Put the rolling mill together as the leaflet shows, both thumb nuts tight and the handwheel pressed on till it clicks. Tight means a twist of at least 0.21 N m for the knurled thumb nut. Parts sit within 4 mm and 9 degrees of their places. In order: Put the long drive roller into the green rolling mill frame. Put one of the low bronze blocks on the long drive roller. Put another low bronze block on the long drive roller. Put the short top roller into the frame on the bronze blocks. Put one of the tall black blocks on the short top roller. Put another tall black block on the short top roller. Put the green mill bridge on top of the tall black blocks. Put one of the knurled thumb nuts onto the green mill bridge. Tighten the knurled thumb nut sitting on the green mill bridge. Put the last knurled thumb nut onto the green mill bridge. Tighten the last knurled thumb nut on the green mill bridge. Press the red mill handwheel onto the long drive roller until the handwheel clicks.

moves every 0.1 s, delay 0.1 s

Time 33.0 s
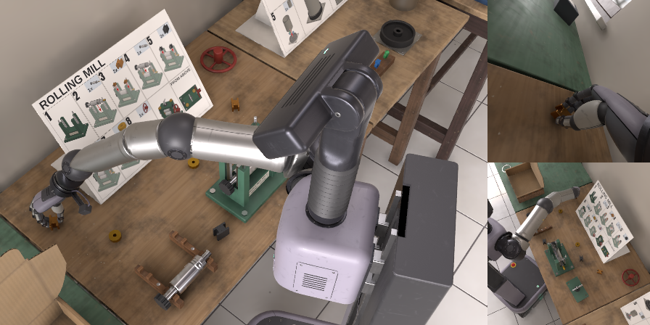C553 R387804434500600500403500476015t512528606i518556607m503556607r489570602e470719430

R512465500501499506500
R525457499502497510500
R538453496503496513500
R545452492503495514500
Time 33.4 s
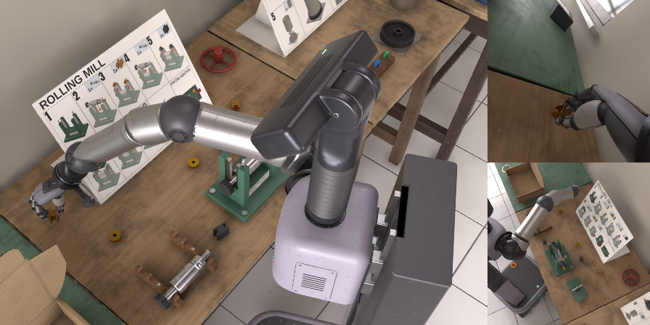C553 R391792434492600501403493475015t512528606i518556607m503556607r489570602e477701441

R548451491503494515500
R547450492503494516500
R545451493502494516500
R540454494502495515500
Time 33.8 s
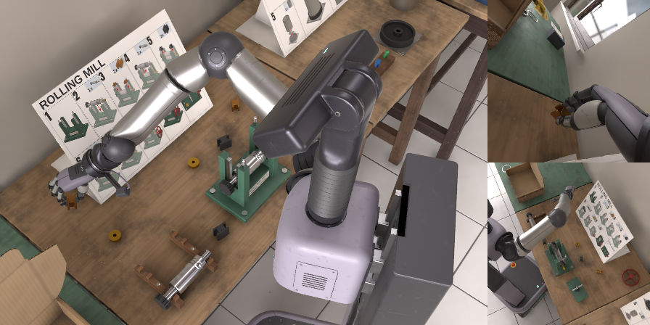C553 R405777433476597503407478469015t512528606i518556607m503556607r489570602e492696464

R531463495501496512500
R520472497501497509500
R510485498
Re507503505
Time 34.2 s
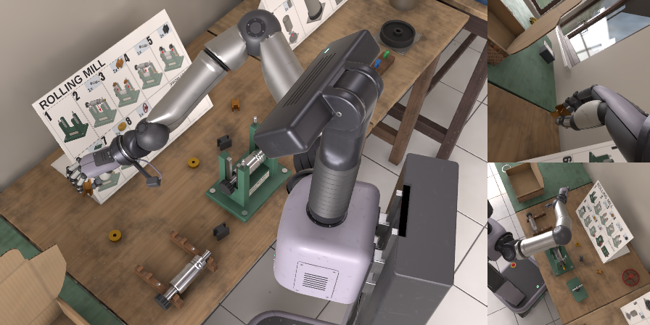C553 R417762431459591503415463464015t512528606i518556607m503556607r489570602e509695477

hold
R500500500
hold
hold
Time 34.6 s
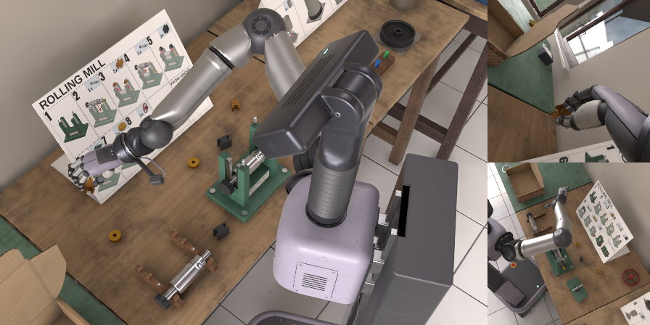C553 R418761431459591503415463463015t512528606i518556607m503556607r489570602e510696478

B493497500
B481493500
B467488500
B456484500
